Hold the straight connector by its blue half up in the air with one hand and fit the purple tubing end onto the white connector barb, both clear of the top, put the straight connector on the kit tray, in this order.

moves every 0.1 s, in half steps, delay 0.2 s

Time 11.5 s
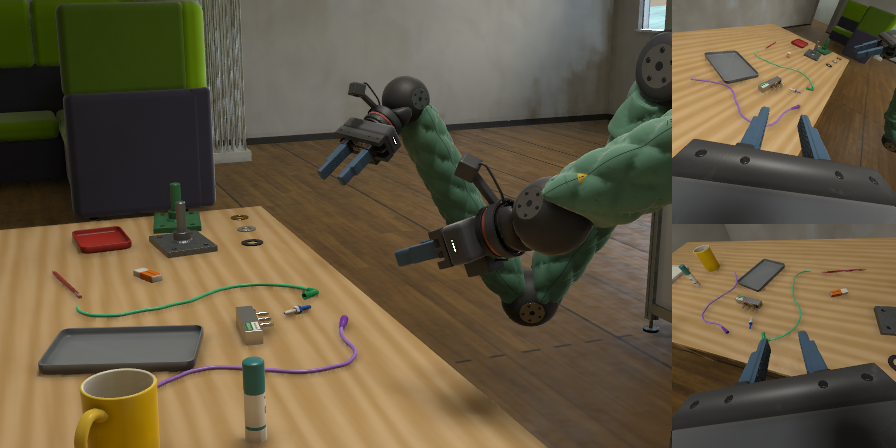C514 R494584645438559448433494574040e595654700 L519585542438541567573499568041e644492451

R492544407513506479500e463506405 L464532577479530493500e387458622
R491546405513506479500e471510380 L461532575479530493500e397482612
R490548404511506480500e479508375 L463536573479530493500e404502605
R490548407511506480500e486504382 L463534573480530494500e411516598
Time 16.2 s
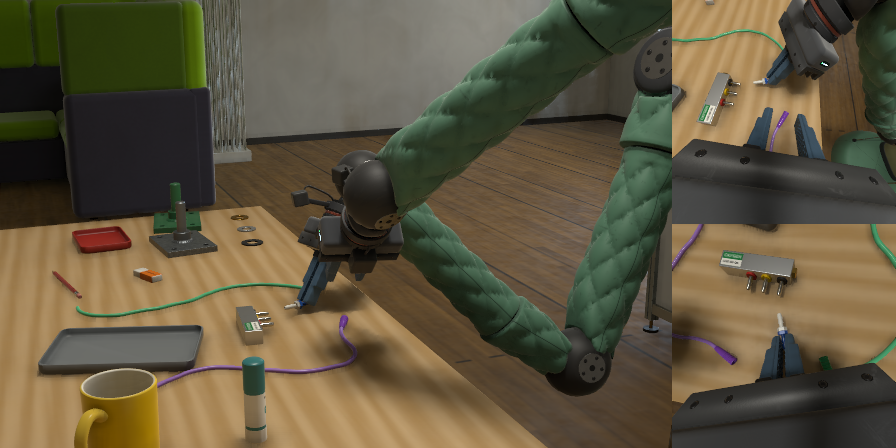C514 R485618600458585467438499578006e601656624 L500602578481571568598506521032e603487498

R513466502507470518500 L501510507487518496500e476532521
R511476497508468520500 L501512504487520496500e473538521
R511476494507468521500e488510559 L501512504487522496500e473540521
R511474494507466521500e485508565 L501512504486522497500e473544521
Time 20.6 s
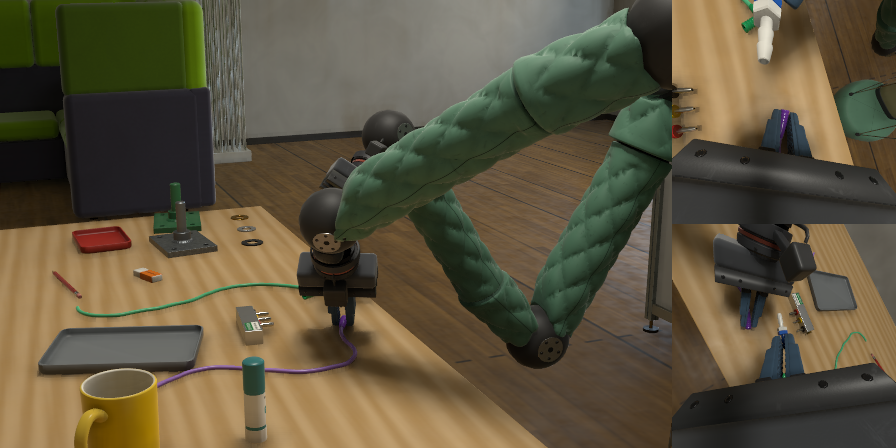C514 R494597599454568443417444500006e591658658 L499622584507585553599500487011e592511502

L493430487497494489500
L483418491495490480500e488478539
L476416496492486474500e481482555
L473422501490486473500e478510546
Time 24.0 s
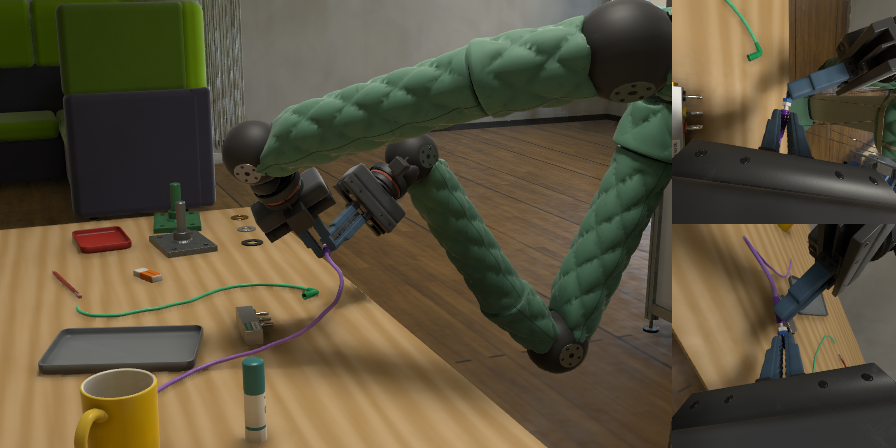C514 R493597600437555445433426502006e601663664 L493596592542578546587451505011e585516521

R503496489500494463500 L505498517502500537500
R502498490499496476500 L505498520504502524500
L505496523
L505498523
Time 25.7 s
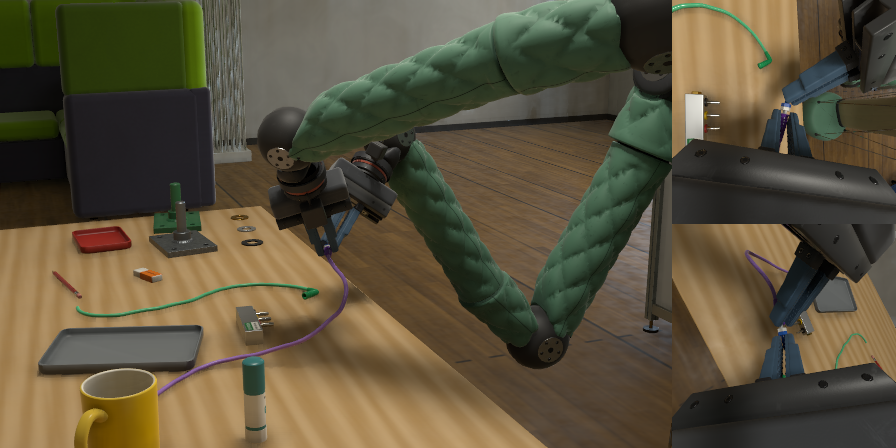C514 R494597598454568443417444500006e591658658 L494596592522586547596473504011e590508511

L503496503
R503496500
L504496499
L504498493
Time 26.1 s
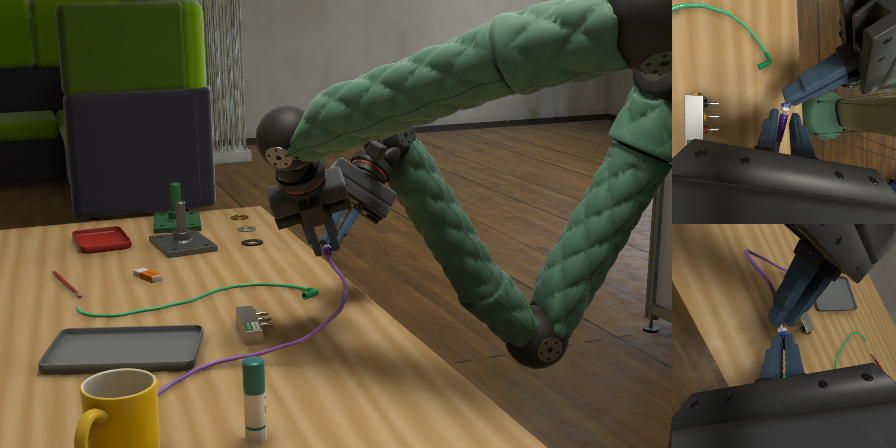C514 R494597599453568443417444500006e591658658 L494596592523586546596472504017e589508512

L504498490
L504498487
L504498490
hold
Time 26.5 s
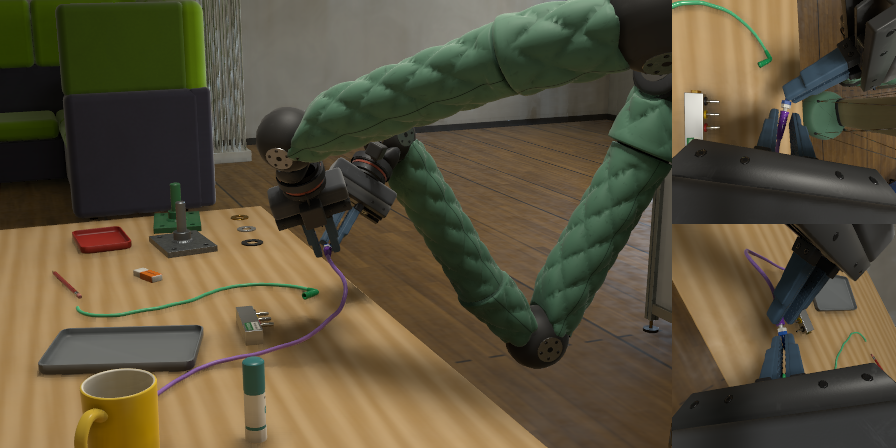C514 R494597599453568443417444500006e591658658 L494596591523586546596472504017e590508511

hold
L503496500500500503483
hold
L503496497500500500500
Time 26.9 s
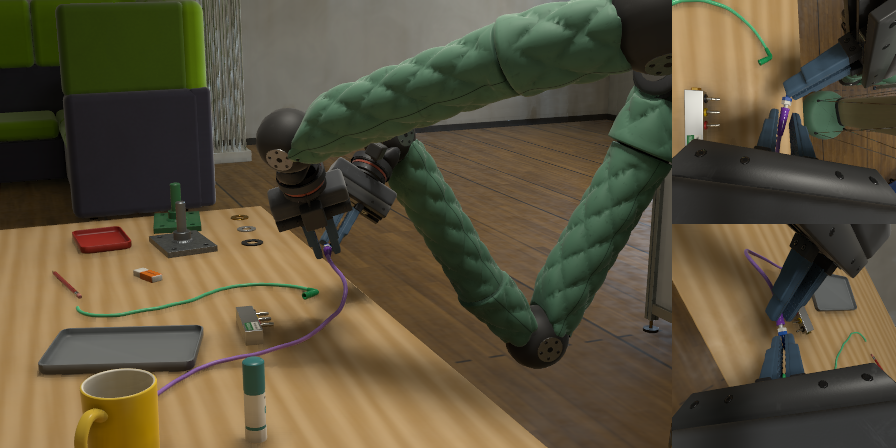C514 R494597599453568443417444500006e591658658 L494597590522586546596473504017e590508510

hold
hold
hold
hold
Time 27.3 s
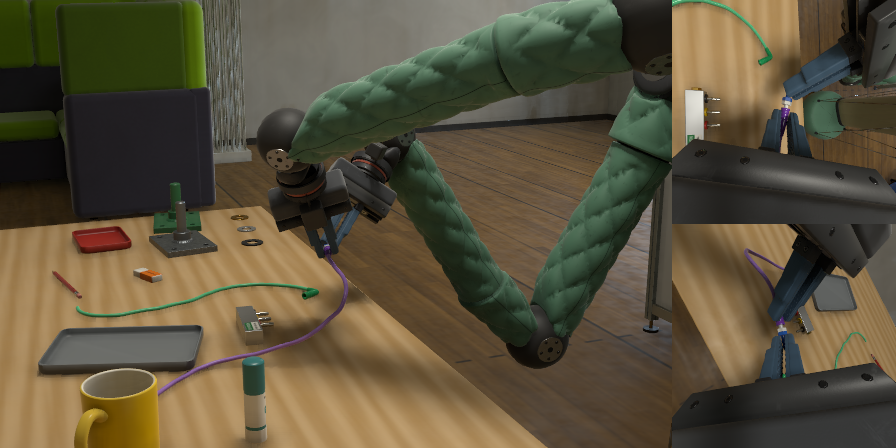C514 R494597599454568443417444500006e591658658 L494597590522586546596473504011e590508510

hold
R503496500498500516500 L504496501500498486500
R503496500500502531500 L503496506499498470500e470552558
R504498501501502538500 L503498511500498463500
R503496500498502535500 L503496514500498466500
R504498496498500524500 L506498514502498476500
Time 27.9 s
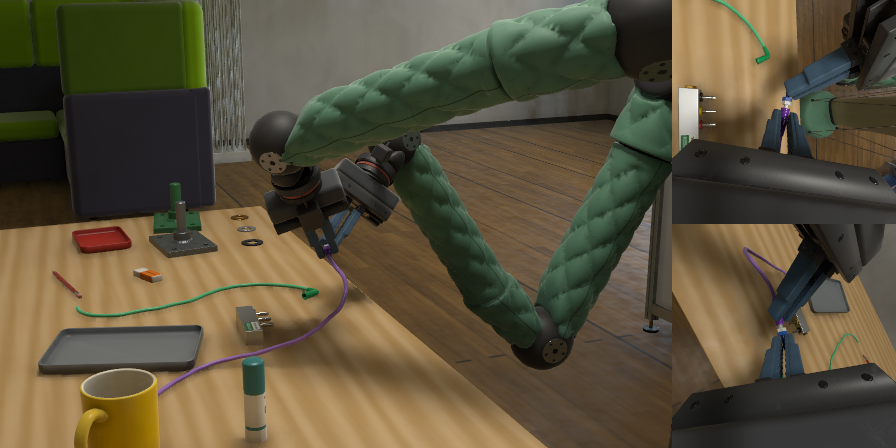C514 R494597599444561444426433501006e597661662 L494597590533582546592461505011e586513517

R504498493498498510500 L507496513
R504496490499496490500 L506498511503500511500
R503498489499496473500 L506498511503502528500
R503496489499496462500 L506496511502502540500e514466469
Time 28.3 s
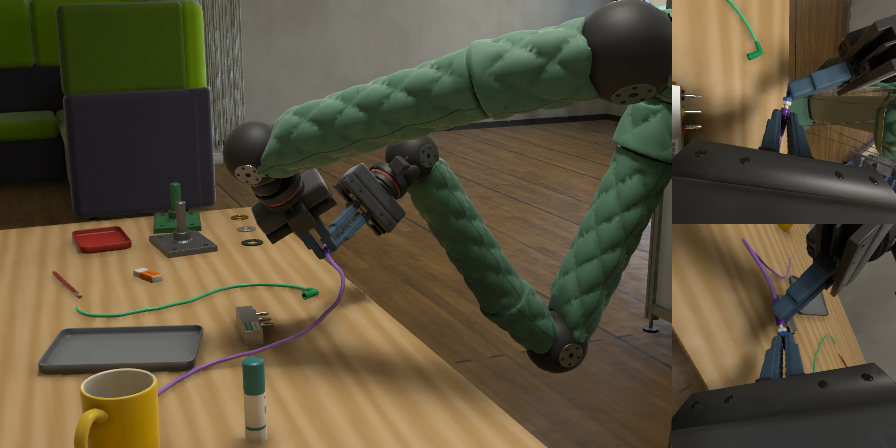C514 R494597600436553445435424502006e601663664 L494597591543578546586449506011e585516520

R503496489499496465500 L506496514502502537500
R503496492499498490500 L506496514503500509500
R502498490498498518500 L506498514503498480500
R503500492498500535500e549524527 L504500516503498463500
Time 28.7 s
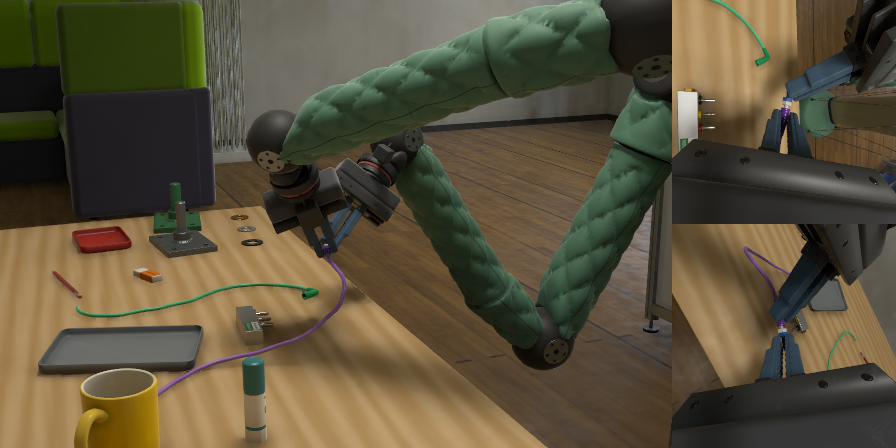C514 R494597600450566444420440501006e593659660 L494596592525586545595470504011e588508514

R503498492497498534500 L504498516503498466500
R504498490496498510500 L506498514503500492500
R504496487496496482500 L506496511503500520500
R504494484499494465500 L507494510504500535500
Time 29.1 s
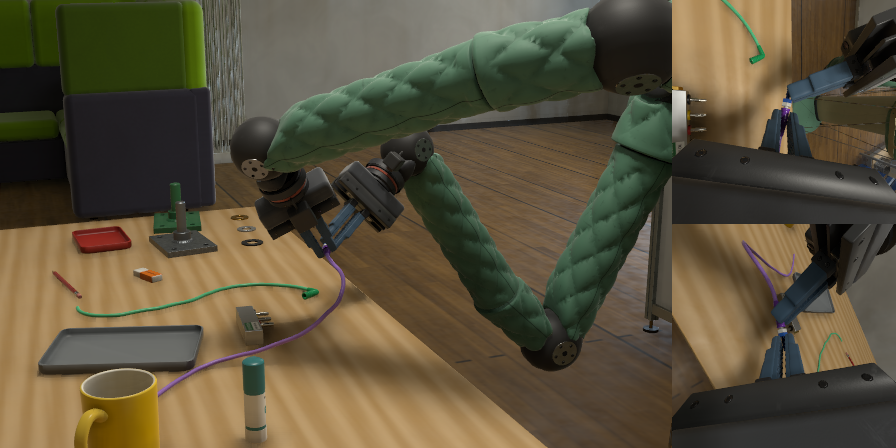C514 R493597600437555445433426502006e601662664 L493597593542579546587451506011e585516521

R504496487500494463500 L507496510504502538500e514474469
R503496492499496476500 L506498514504502524500e506492489
hold
L504498516
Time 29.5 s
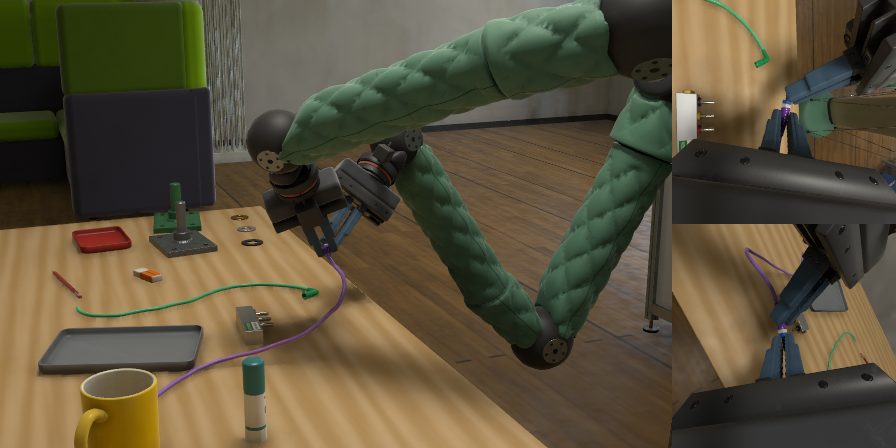C514 R494597600452567444419442500006e591658659 L494597593524586545596471504011e589507514

R502498490
L506496503
R504496487 L507496496
L507496490
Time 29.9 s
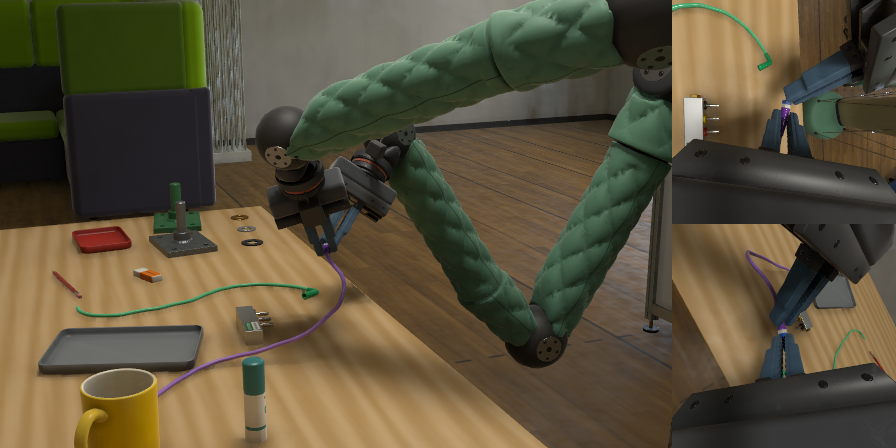C514 R494597600453568444418443500006e591658659 L493597593523586545596472504011e589507514

L506496489501500501500
L503496489
R500498500 L504496490
L503496492
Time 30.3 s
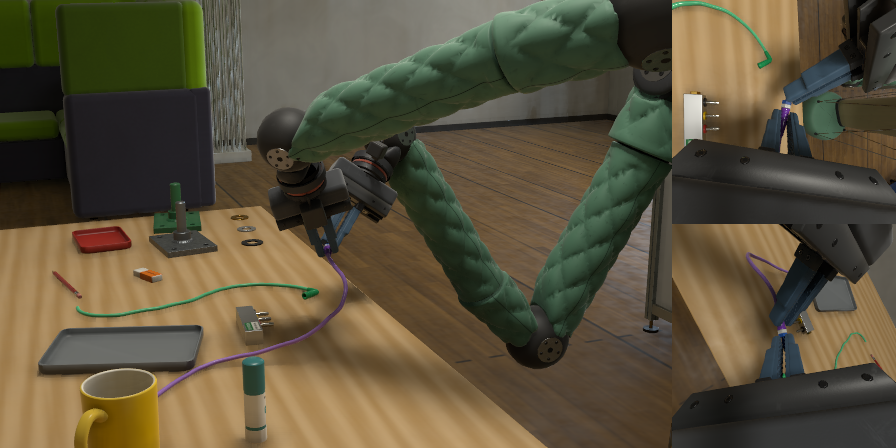C514 R494597599454568443418443500006e591658658 L494597592522586546596473504011e590507512

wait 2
L504494493
hold
L504494499
L504496504500500500510
hold
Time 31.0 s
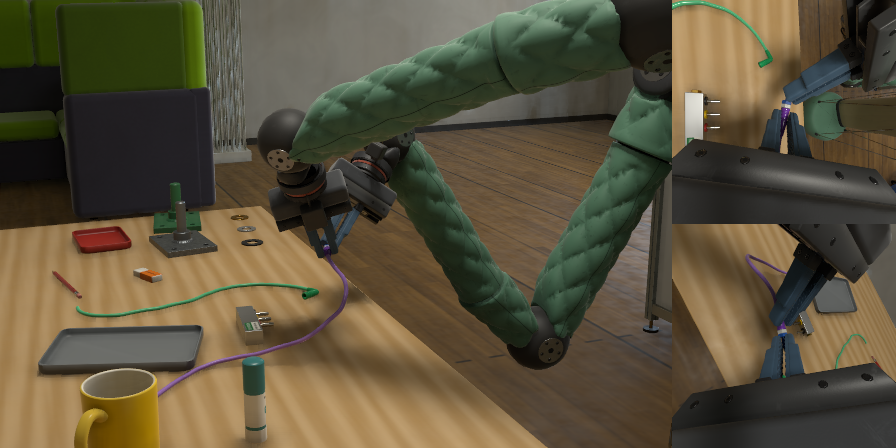C514 R494597598454567442418443500006e591658658 L494597591522586547596473504011e590507511

L504496501
hold
hold
L503496500
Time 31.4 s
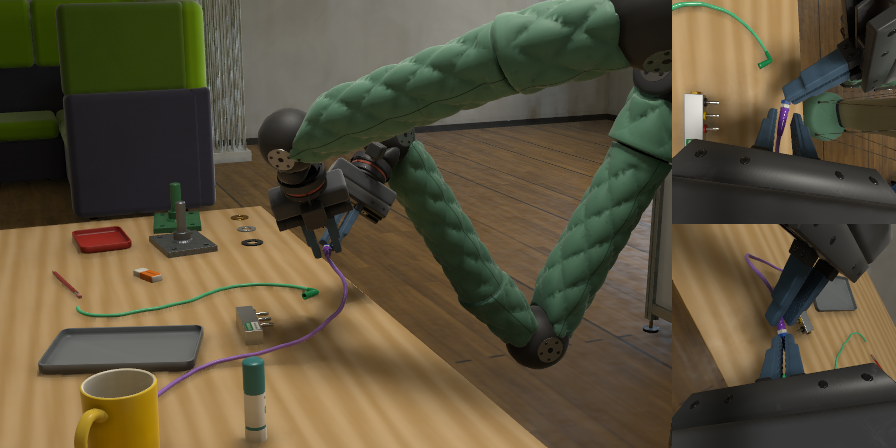C514 R494597599454568443418443500006e591658658 L494597592522586547596473504021e590507511

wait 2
L501486496
L497472491
L493454484
R501496499501500499500 L493440479e497490511
R492494494503500494500 L496428470
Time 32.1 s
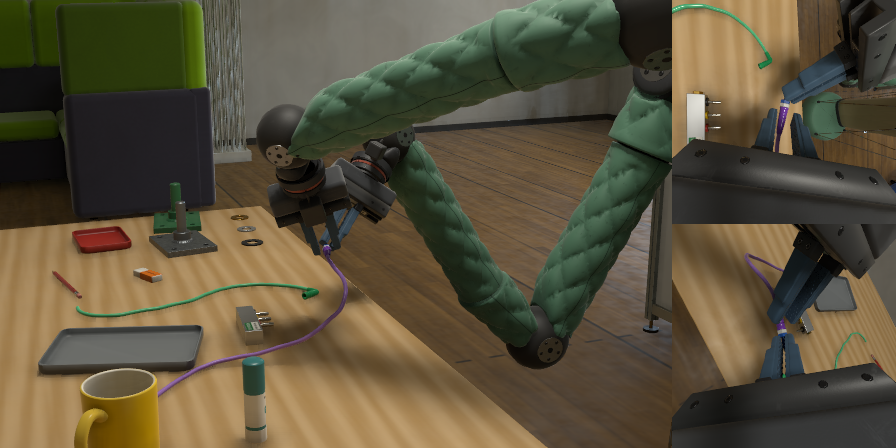C514 R494597599454568443417444500006e591658658 L493594591522586547596473504021e590506511

R477490488503498489500 L499418462499500501514
R455486477504492482500e422456506 L503422460
R432484468507488476500e386430547 L505434465500500500529
R417484467510488470500e365406571 L504454479
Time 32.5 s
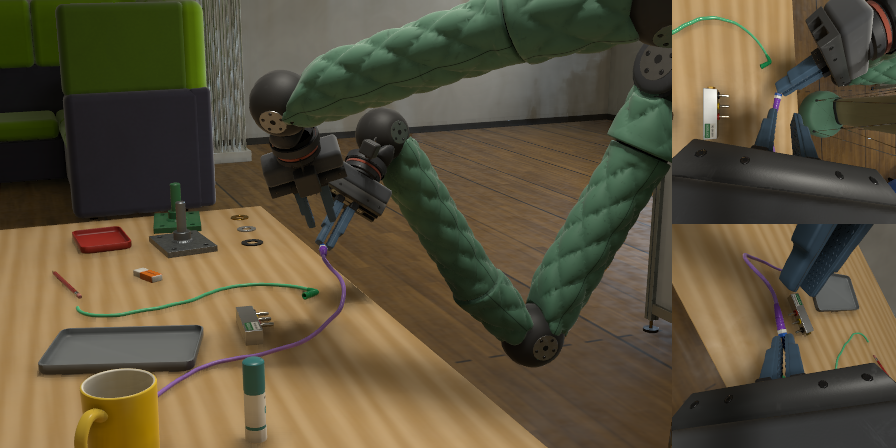C514 R490596597458571443414448498006e583653657 L492579585521586546596474504021e593497508

R407484462509488466500e361388569 L503466486500502500518
R406484461507486468500e371380557 L504482493
R404486460507486470500e378370544 L506490494500500500500
R404492460507488473500e392370530
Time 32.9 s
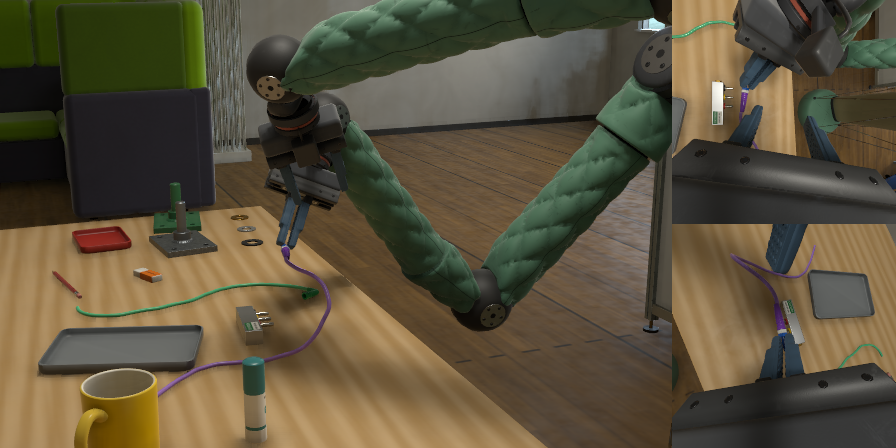C514 R473594589480582446406468487006e556632670 L492571580522586546596473504060e595494507

R404500460506490475500e405372509
R401510462506492477500e424390471
R401520462504494482500e440410433
R406532461504496487500e456424415
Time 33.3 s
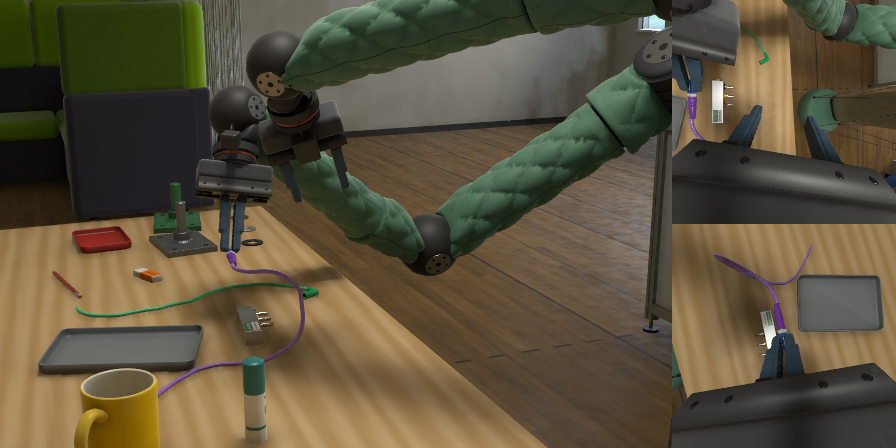C514 R452594581501587450403488478006e537608673 L492571580522586546596473504060e596494506

R408538461503496492500 L504496499
R418544462501498496500
R430548465501498499500
R452554471501500499500 L504496501
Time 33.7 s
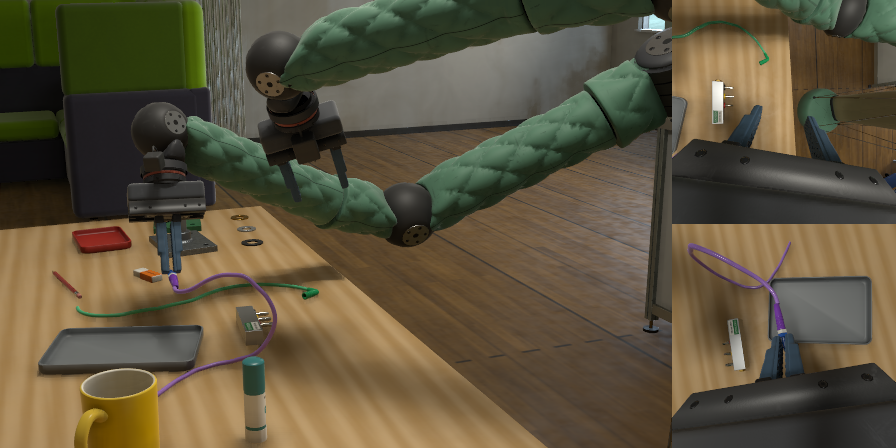C514 R432601573512587452404499474006e529593657 L492571580522586546596473504060e596493506

R473556476
R492556480501500501500
R502546484
R507532490
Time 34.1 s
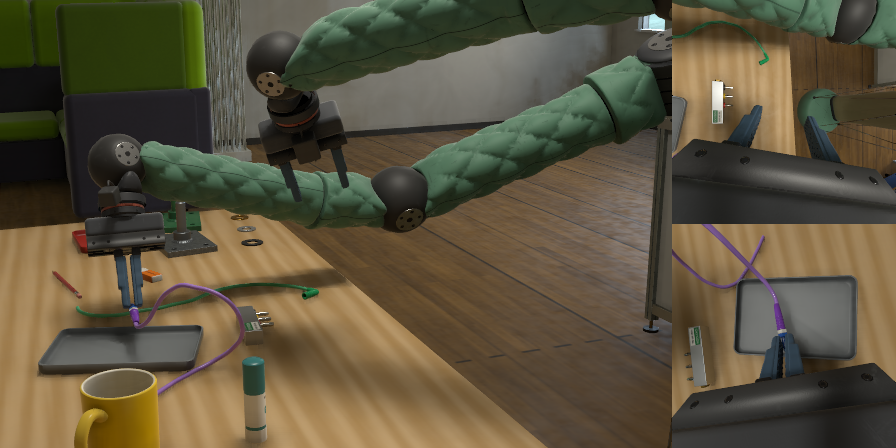C514 R423612568514587453404501474006e528588650 L492571580522586546596473504060e596493507

R506520494 L503496497
R506508497
R504500499
hold
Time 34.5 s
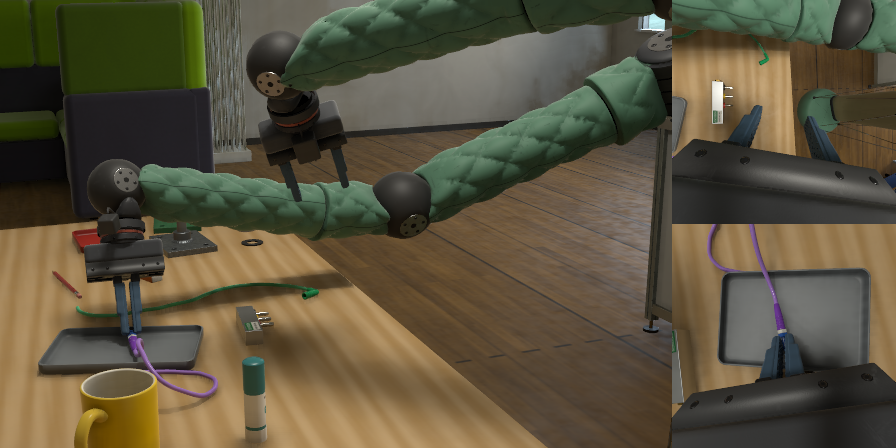C514 R423620566513587453404500473006e529590647 L492571580522586546596473504060e596493507

hold
hold
R504496499
R504496499500500500520
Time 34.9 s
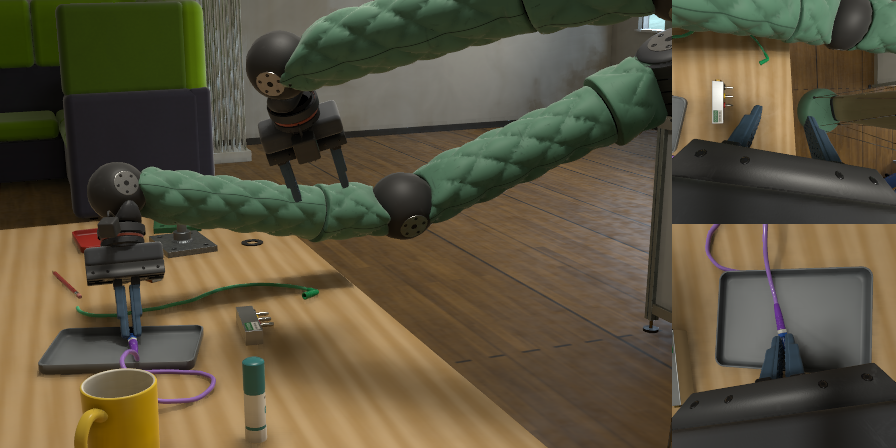C514 R423620566513587453404500473006e529590647 L492571580522586546596473504060e596493507

hold
hold
hold
R503494500
R503484503
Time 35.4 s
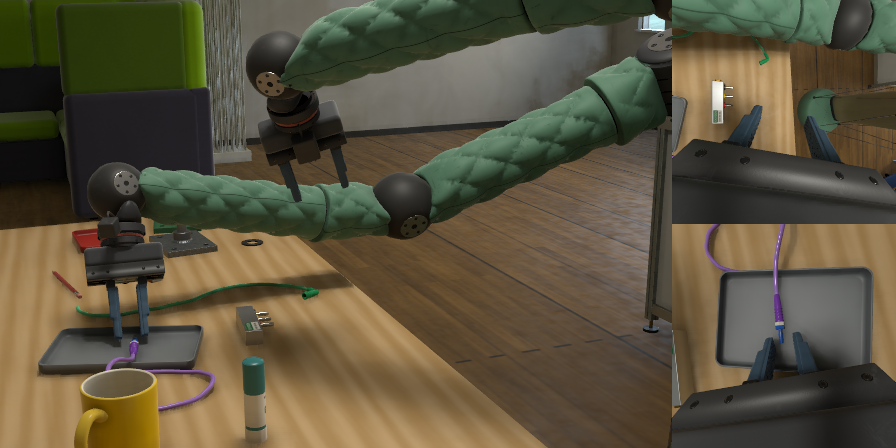C514 R423620566513587453404500473026e529590647 L492571580522586546596473504060e596493507

R503470506
R500448511
R498432516500500500514
R498414521
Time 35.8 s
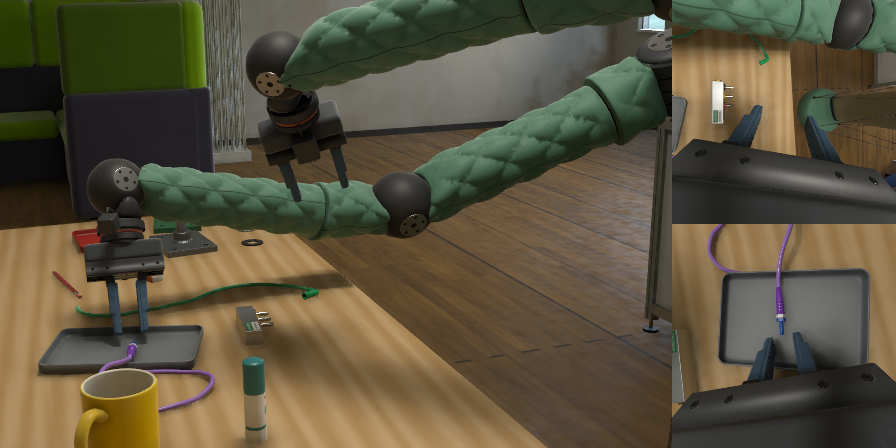C514 R423617566513587453404500473026e528589648 L492571580522586546596473504060e596493507

R497404523500500500524e480442494
R497410520e480440494
R500422517500500500510
R501440513
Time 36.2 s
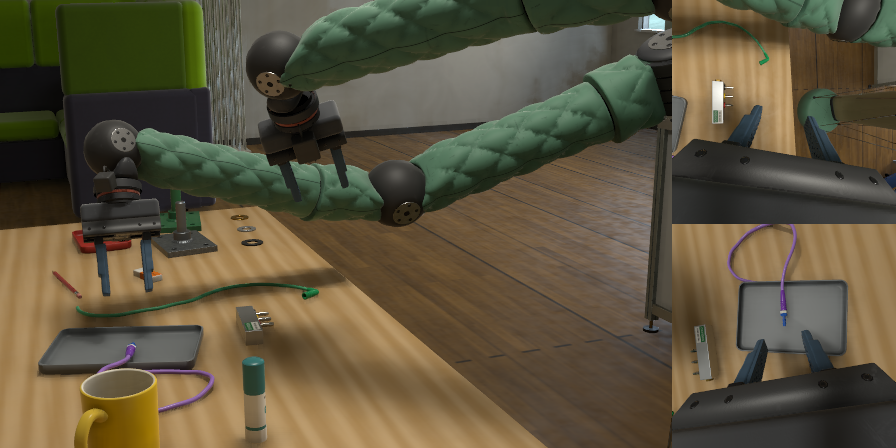C514 R421601571513587453404500473050e525582651 L492571580522586546596473504060e596494507

R500462508
R501478504
hold
R504496499
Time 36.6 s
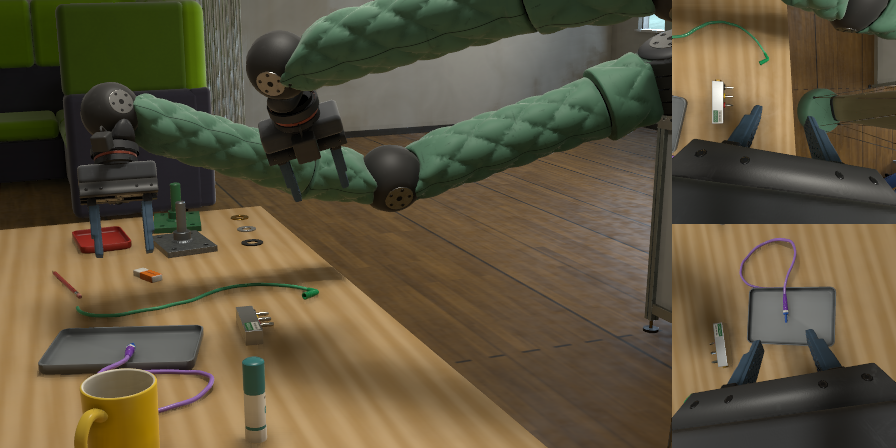C514 R421590573513587453404500473060e524578651 L492571580522586546596473504060e596494507

hold
hold
hold
hold
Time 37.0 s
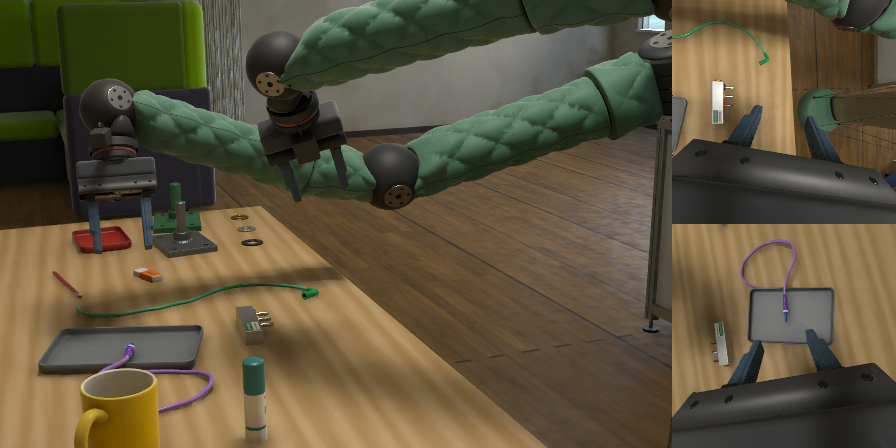C514 R421590573513587453404501473060e524578651 L492571580522586546596473504060e596494507

hold
hold
hold
hold
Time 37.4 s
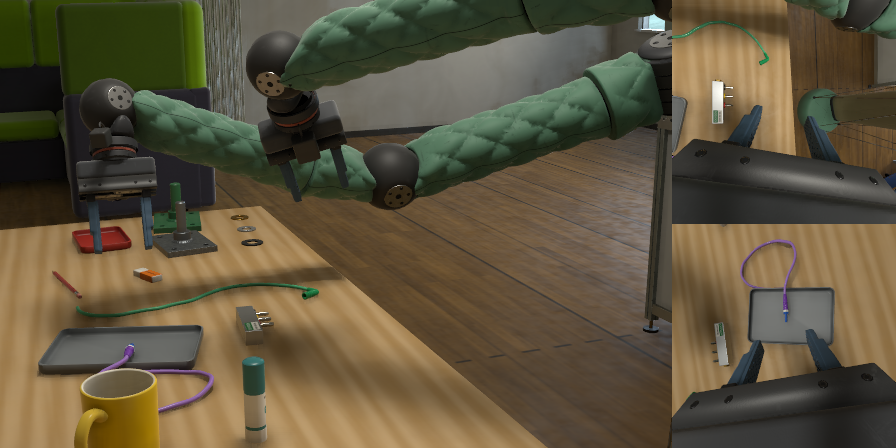C514 R421590573513587453404501473060e524578651 L492571580522586546596473504060e596494507

hold
hold
hold
hold
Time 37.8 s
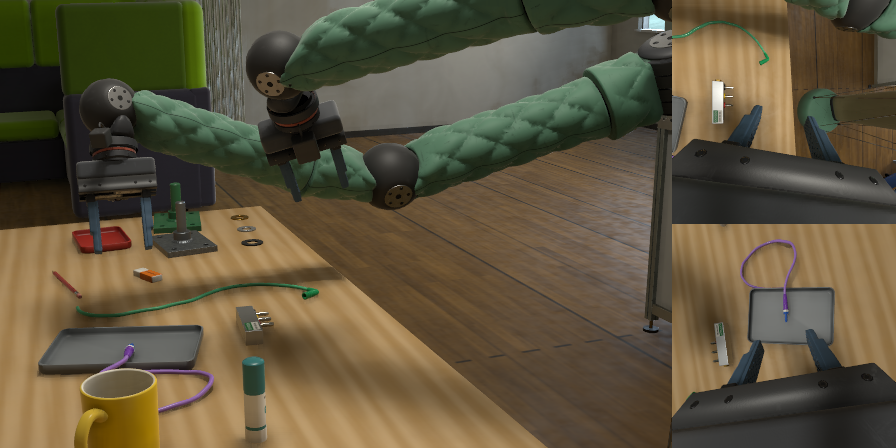C514 R421590573513587453404501473060e524578651 L492571580522586546596473504060e596494507

hold
hold
hold
hold
